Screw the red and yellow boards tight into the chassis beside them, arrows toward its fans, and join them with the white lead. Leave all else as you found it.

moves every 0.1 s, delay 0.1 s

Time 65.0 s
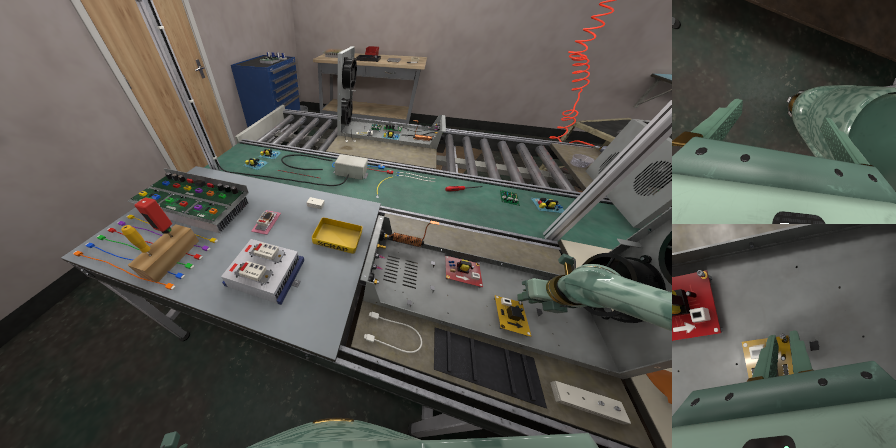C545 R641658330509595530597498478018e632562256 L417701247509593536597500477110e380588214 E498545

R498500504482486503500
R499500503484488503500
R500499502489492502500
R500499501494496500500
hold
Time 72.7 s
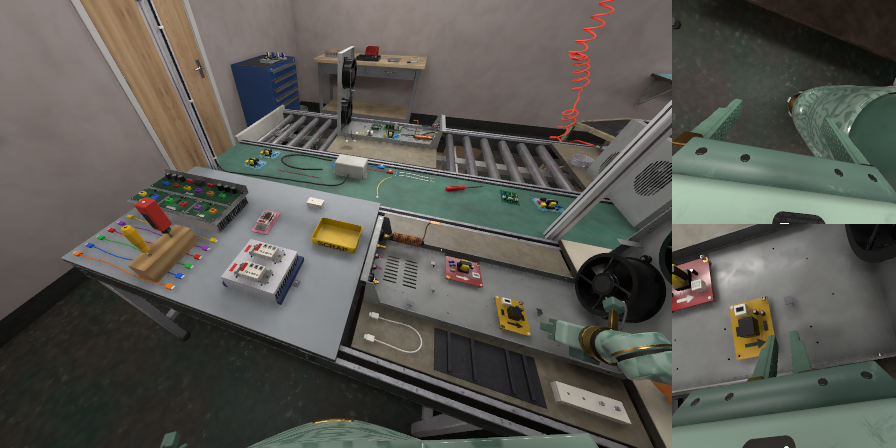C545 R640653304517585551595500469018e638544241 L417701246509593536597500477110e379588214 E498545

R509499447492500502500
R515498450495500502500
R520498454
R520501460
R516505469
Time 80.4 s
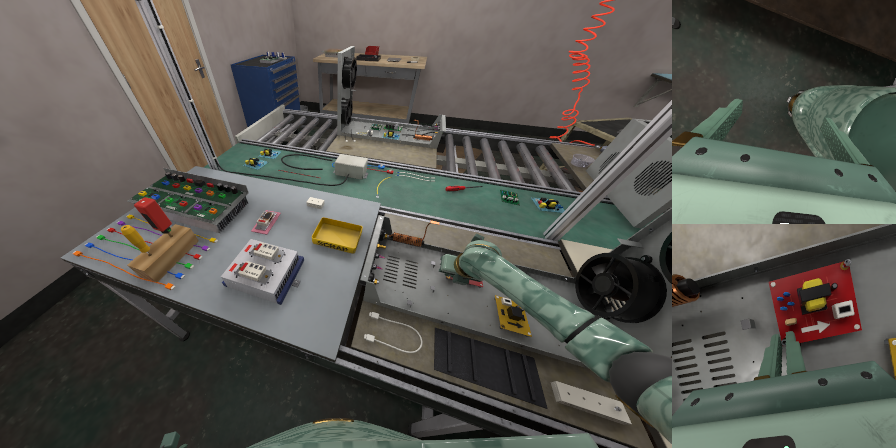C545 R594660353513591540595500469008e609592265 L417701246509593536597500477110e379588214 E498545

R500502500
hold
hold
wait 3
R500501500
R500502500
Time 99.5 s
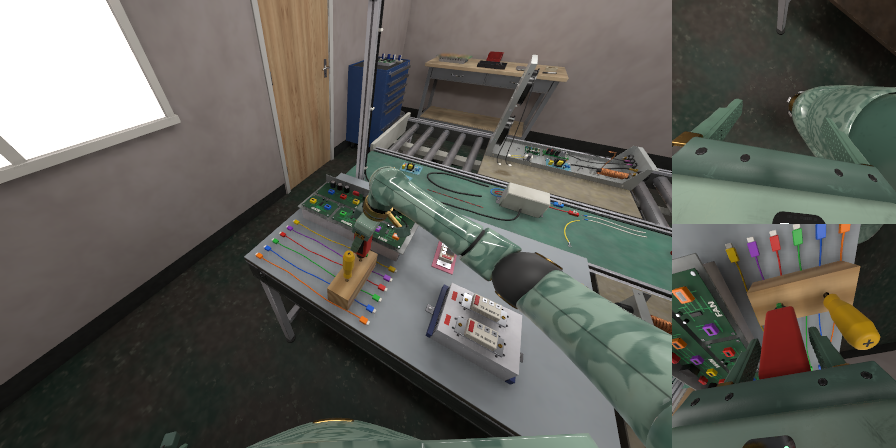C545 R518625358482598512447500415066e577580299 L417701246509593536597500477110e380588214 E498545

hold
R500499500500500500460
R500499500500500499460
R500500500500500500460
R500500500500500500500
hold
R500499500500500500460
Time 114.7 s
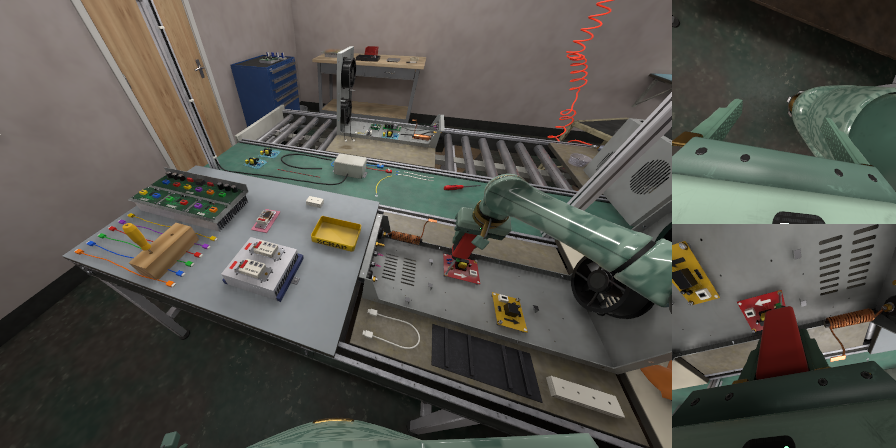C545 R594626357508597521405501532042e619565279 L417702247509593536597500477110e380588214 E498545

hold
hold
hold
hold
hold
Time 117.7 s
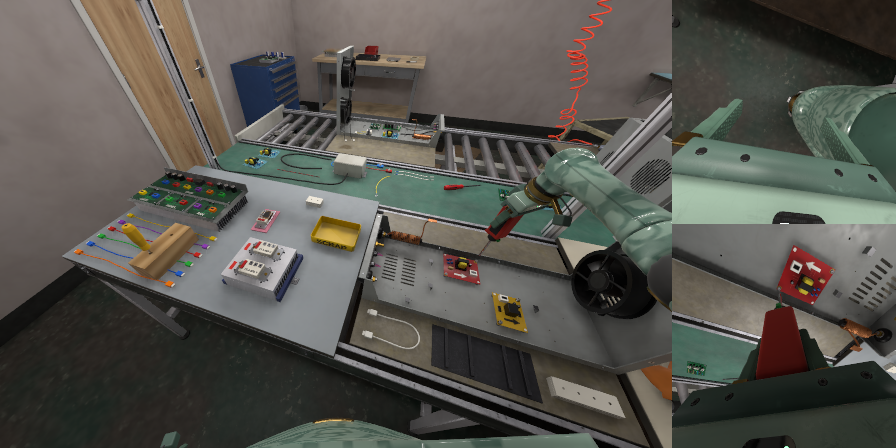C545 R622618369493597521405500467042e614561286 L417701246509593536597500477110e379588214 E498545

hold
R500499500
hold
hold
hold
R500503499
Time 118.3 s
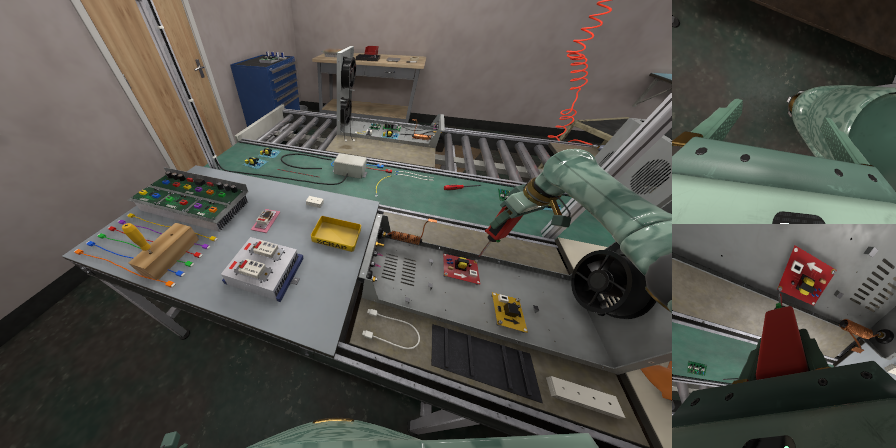C545 R622619369493597521405501467042e614561286 L417702246509593536597500477110e380588214 E498545

R500507498500501501500
R500509498
R500508498
R500508499
R500507500
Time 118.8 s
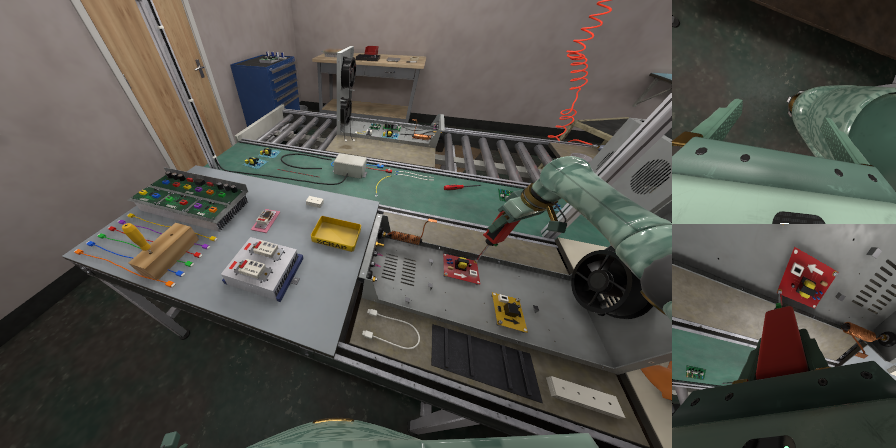C545 R622623369493597521405500468042e613563286 L417702246509593536597500477110e379588214 E498545

R499507500
R499507500
R500507500
hold
R500508500
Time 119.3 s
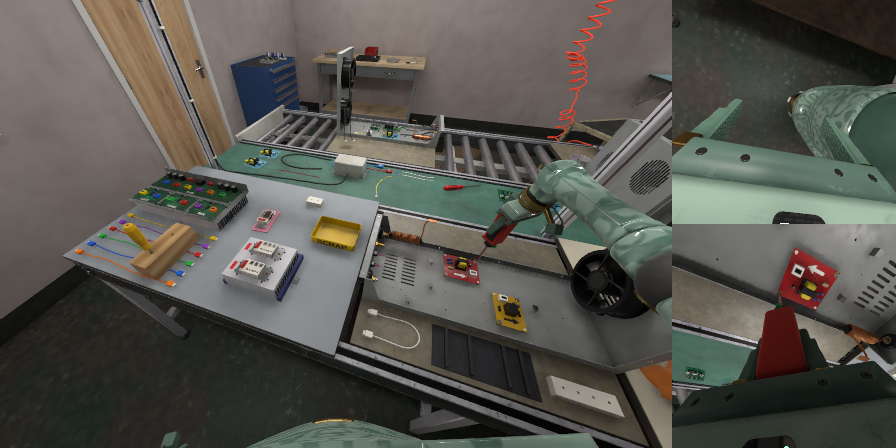C545 R623625369493597521405500468042e613564287 L417702247509593536597500477110e380588215 E498545

hold
hold
hold
hold
R500508500
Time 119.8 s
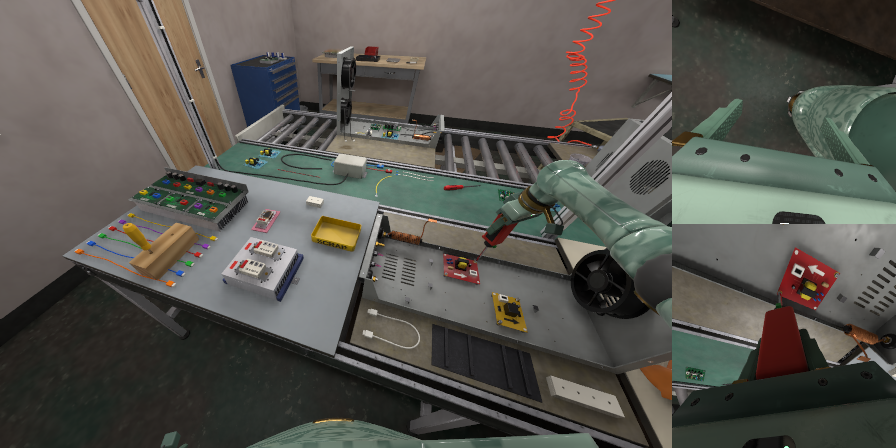C545 R623625369493597521405500468042e613564287 L417702247509593536597500477110e380588215 E498545

hold
hold
R500508500
hold
hold
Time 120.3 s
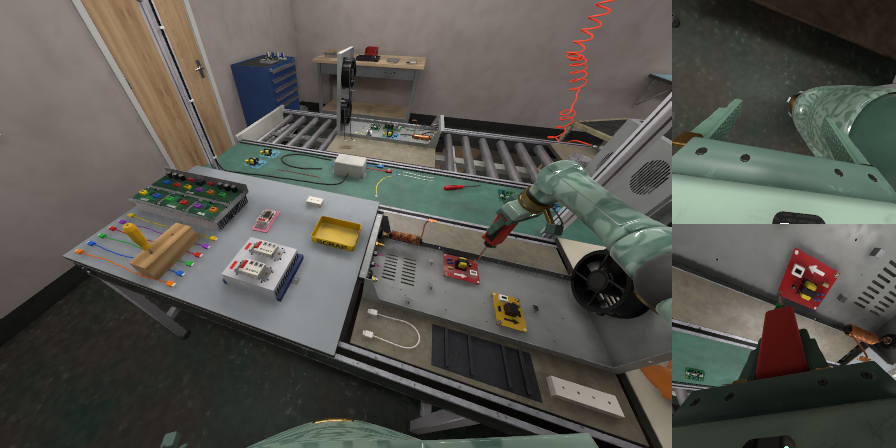C545 R623625369493597521405500468042e613564287 L417702247509593536597500477110e380588215 E498545

R500508500
hold
hold
R500508500
hold
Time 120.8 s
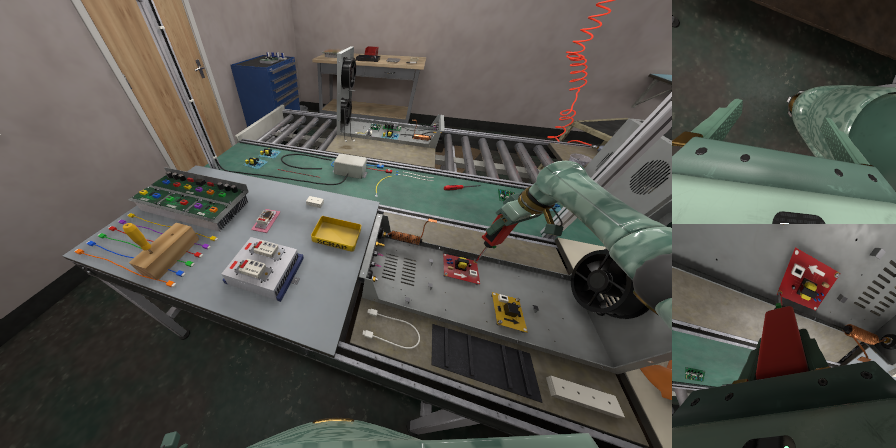C545 R623625369493597521405500468042e613564287 L417702247509593536597500477110e380588215 E498545

hold
R500508500
hold
R500508500
hold
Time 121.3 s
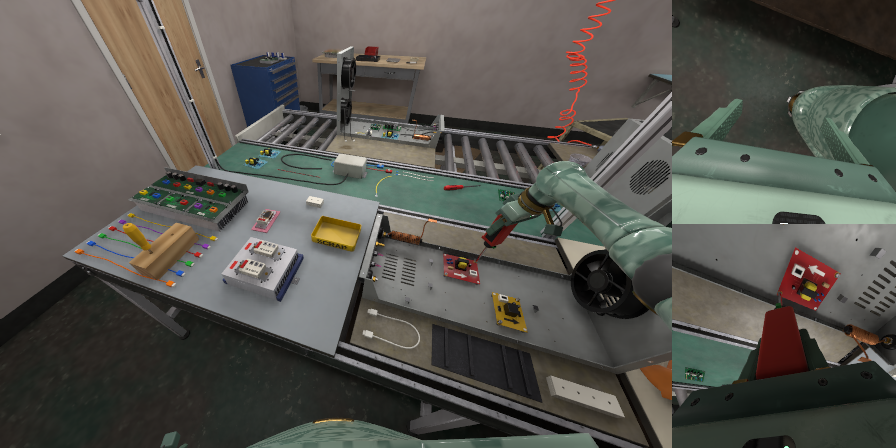C545 R623625369493597521405500468042e613564287 L417702247509593536597500477110e380588215 E498545

hold
hold
hold
hold
hold
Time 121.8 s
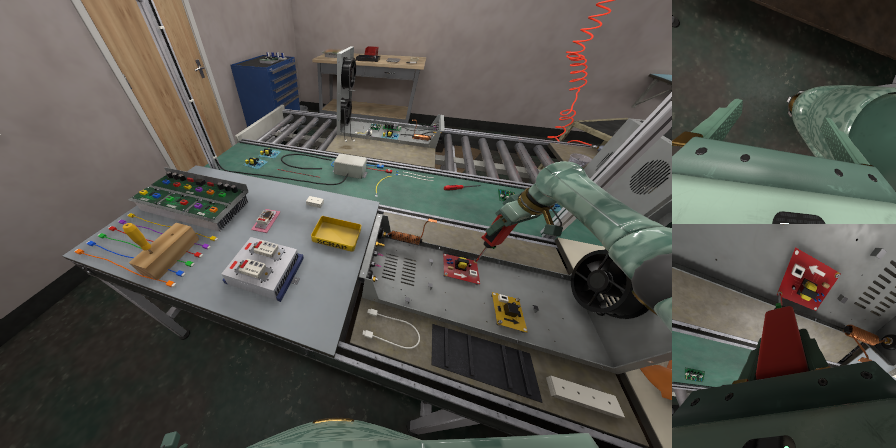C545 R623626369493597521405500468042e612564287 L417702247509593536597500477110e380588215 E498545

R500507500
hold
hold
hold
hold
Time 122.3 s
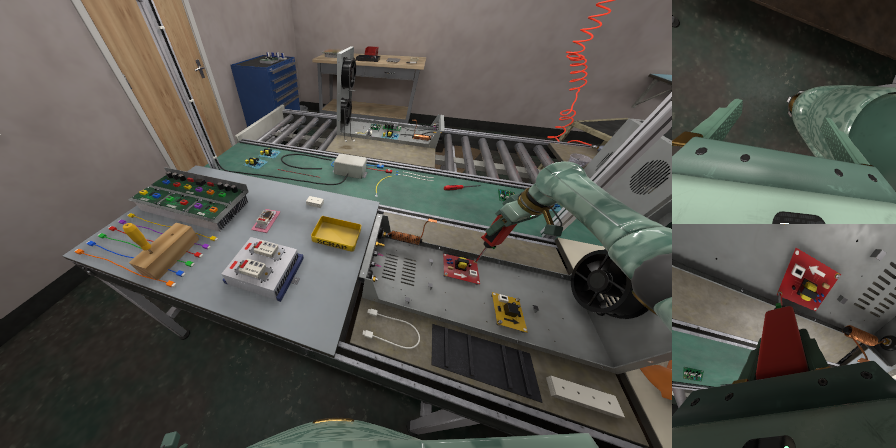C545 R623626369493597521406500467042e612564287 L417702247509593536597500477110e380588215 E498545

hold
hold
R500505500500500500500
R500502500500497500500
R500494500500497500500
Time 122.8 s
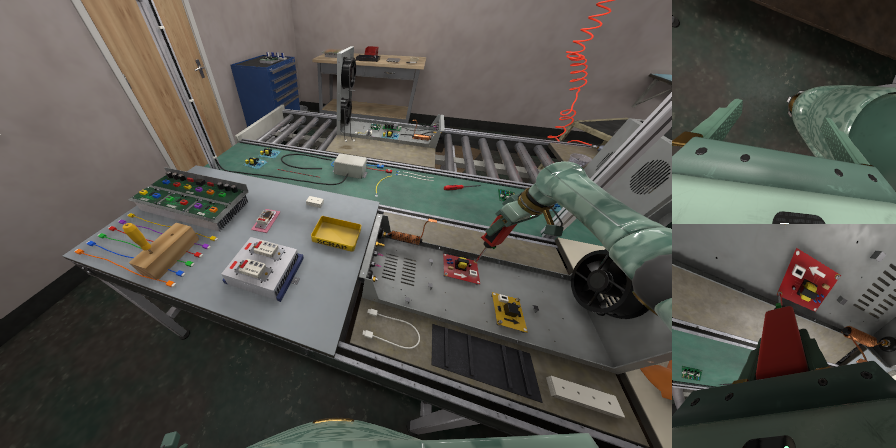C545 R622626369493597521406500466042e612564287 L417702247509593536597500477110e380588214 E498545

R500485500
R501472498501501500500
R502467494501504500500
R508475486500512500500
R512488478499521501500
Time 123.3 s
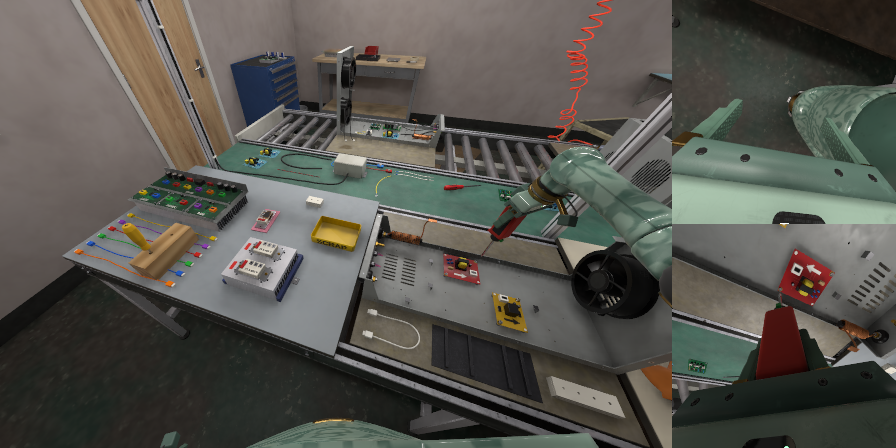C545 R623615367493597522405501468042e616561284 L417701246509593536597500477110e380588214 E498545

R514496473499525501500
R515498472500526500500
R514499473500526500500
R514499473499525501500
R515499473499525501500
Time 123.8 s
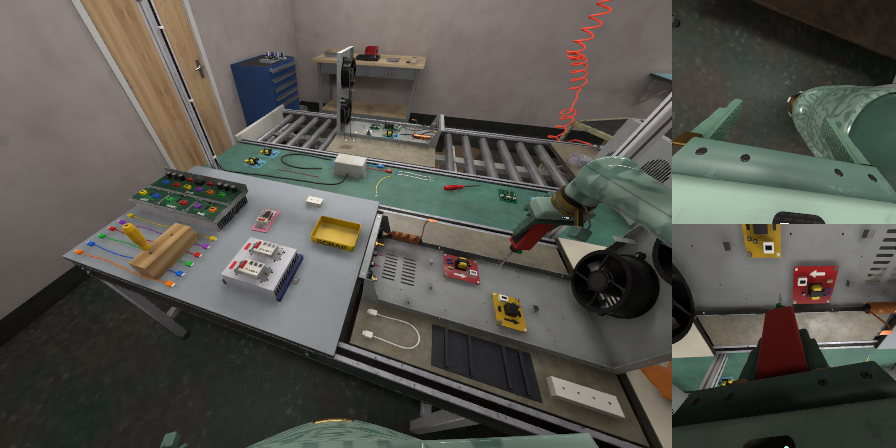C545 R631614354504597523401500514042e627558270 L417701246509593536597500477110e379588214 E498545

R515499472500526500500
R514499472500526500500
R514500472500525500500
R513507474499521500500
R512512477499516501500
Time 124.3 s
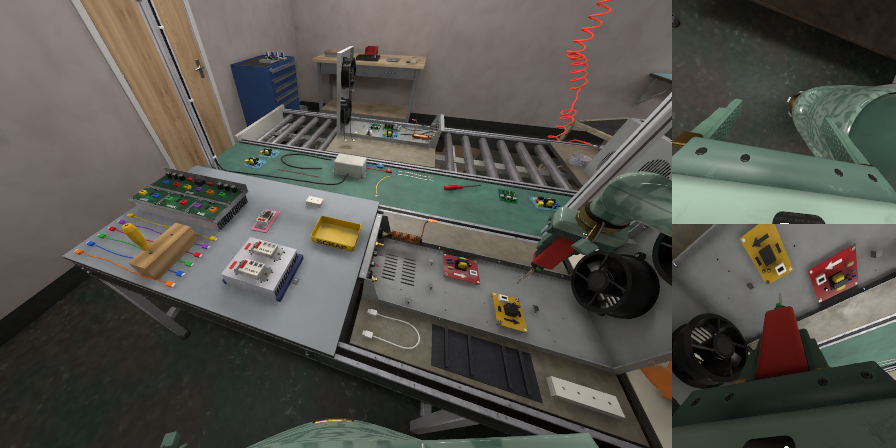C545 R639614339514597519418500558042e633552257 L417701246509593536597500477110e380588214 E498545

R508512484500509500500
R504508491500503500500
R501503497
R500500499
hold
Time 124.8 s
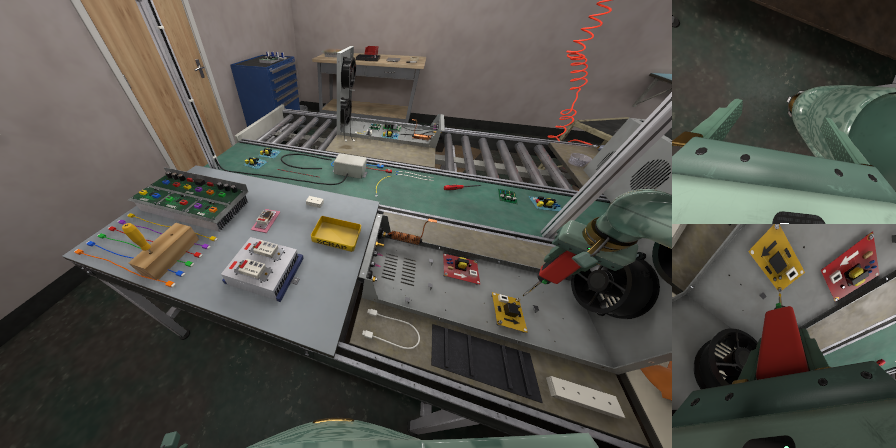C545 R642619333515597517425500567042e635550253 L417701246509593536597500477110e380588214 E498545

hold
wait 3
R499503500
R499507500
R499508500
R499507499
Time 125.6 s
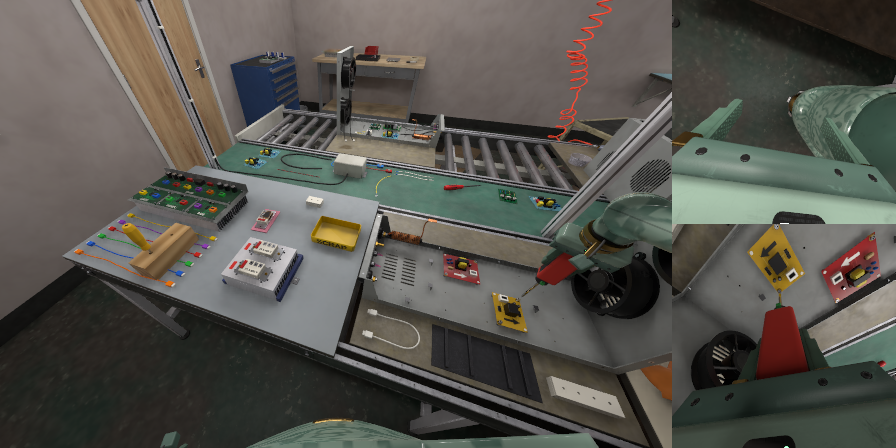C545 R641621333515597517425500567042e635551253 L417702246509593536597500477110e379588214 E498545

R499506499
R499506499
R500506500
R500505500
R500506500
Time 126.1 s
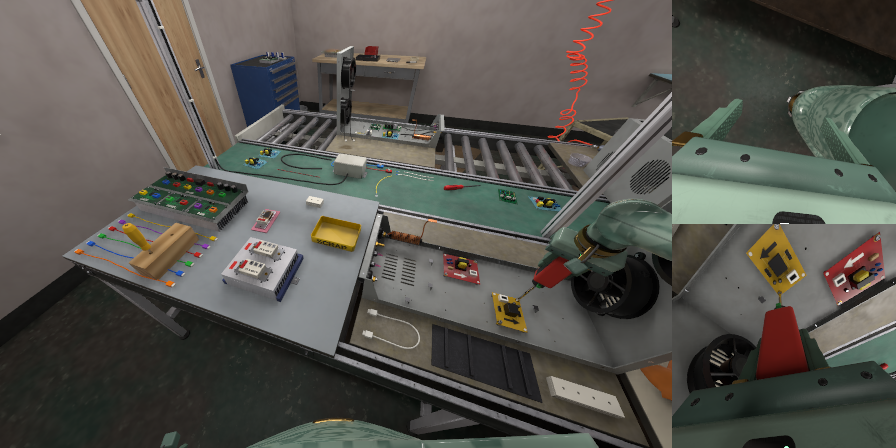C545 R642624333515597517425500567042e635552254 L417702247509593536597500477110e380588214 E498545

hold
hold
hold
R500507500
hold
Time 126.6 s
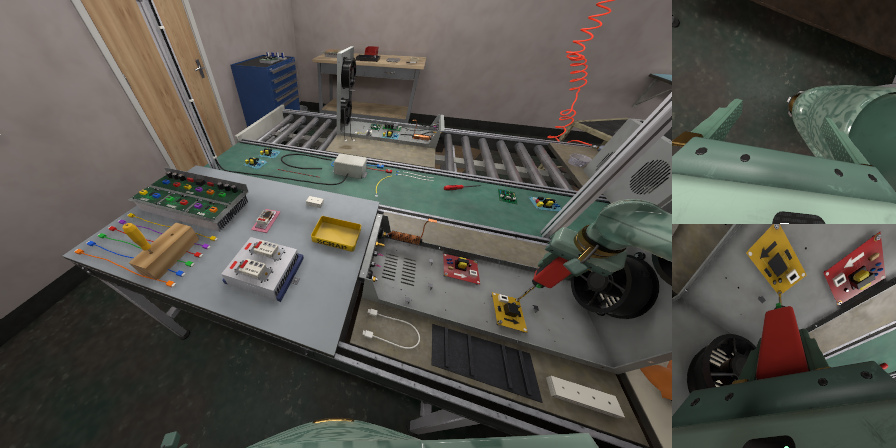C545 R642625333515597517425500567042e635552254 L417702247509593536597500477110e380588215 E498545

hold
hold
hold
R500507500
hold
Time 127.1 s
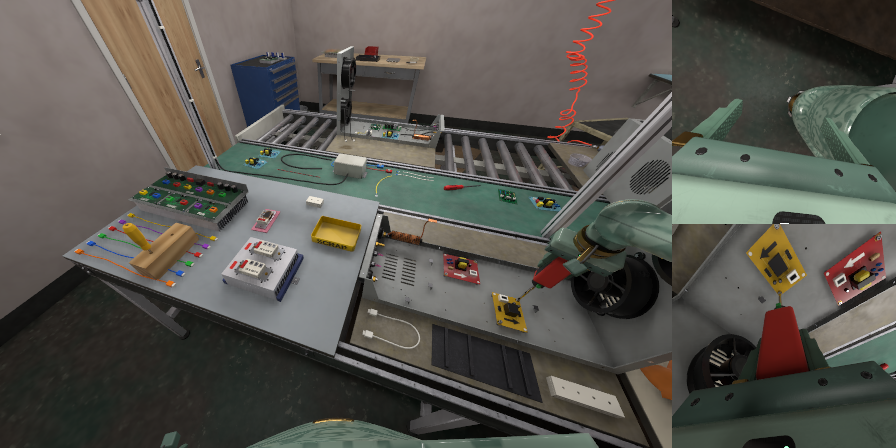C545 R642625333515597517425500567042e635552254 L417702247509593536597500477110e380588215 E498545

hold
hold
R500507500
hold
hold
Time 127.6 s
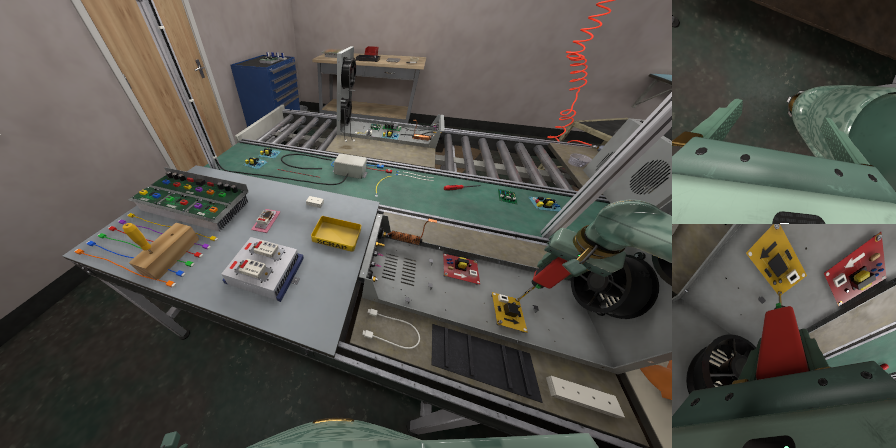C545 R642625333515597517425500567042e635553254 L417702247509593536597500477110e380588215 E498545

hold
hold
R500507500
hold
hold
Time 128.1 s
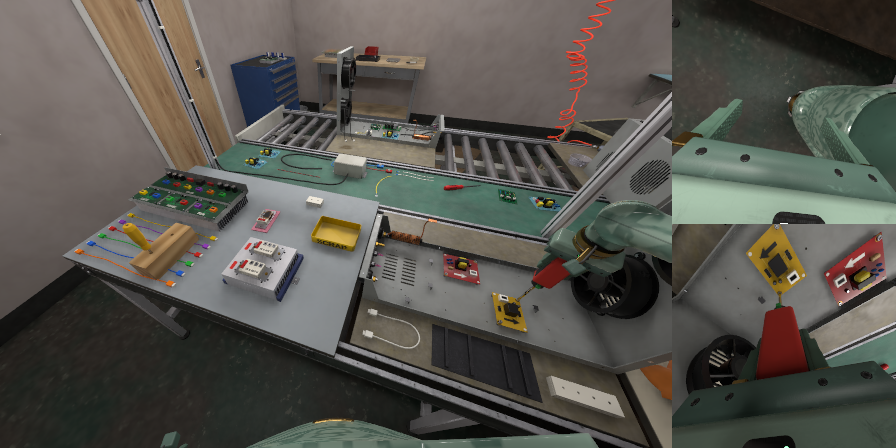C545 R642625333515597517425500567042e635553254 L417702247509593536597500477110e380588215 E498545

hold
R500507500
hold
hold
hold
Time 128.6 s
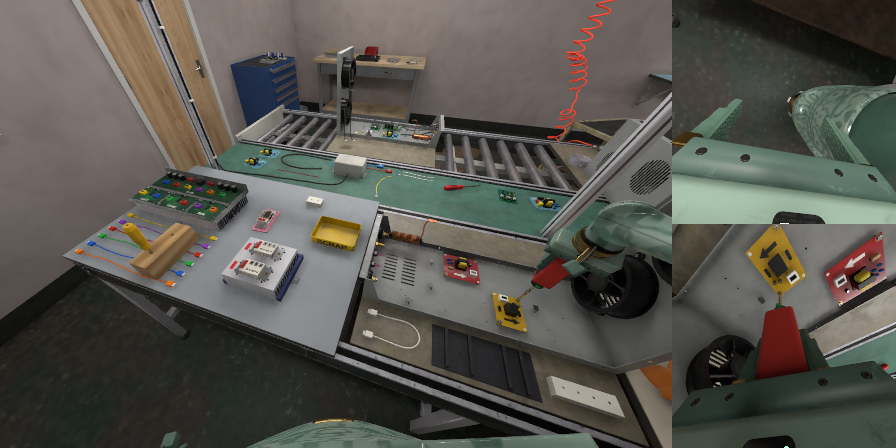C545 R642625333515597517425500567042e635553254 L417702247509593536597500477110e380588215 E498545

hold
hold
hold
hold
hold
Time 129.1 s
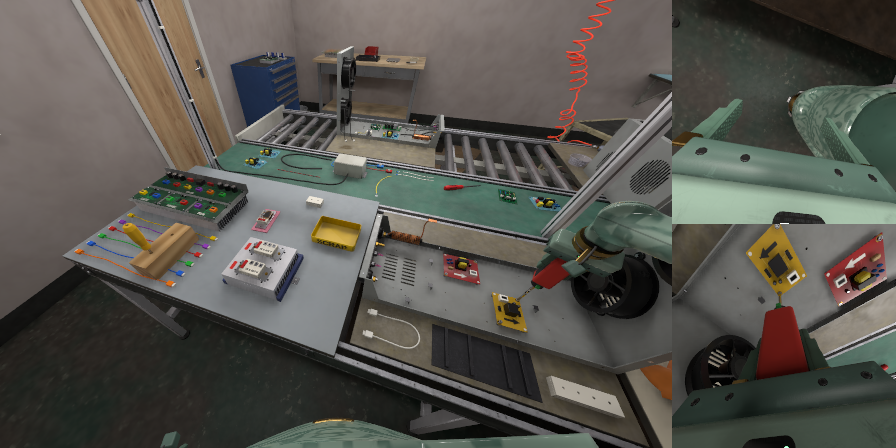C545 R641626333515597517425500566042e635553254 L417702247509593536597500477110e380588215 E498545

hold
hold
hold
hold
R500504500500499500500
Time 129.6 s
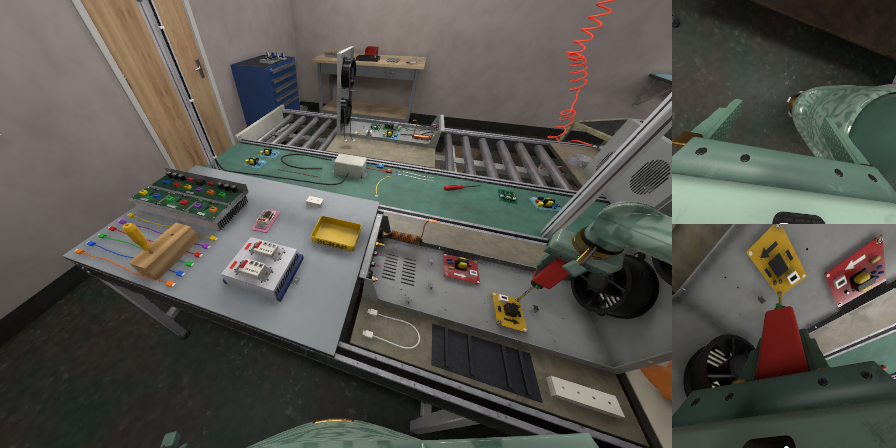C545 R641626333515597517424500565042e635553254 L417702247509593536597500477110e380588215 E498545

R500500500500497500500
R501493500500498500500
R500483500500498500500
R497469498500497500500
R491466494500495500500
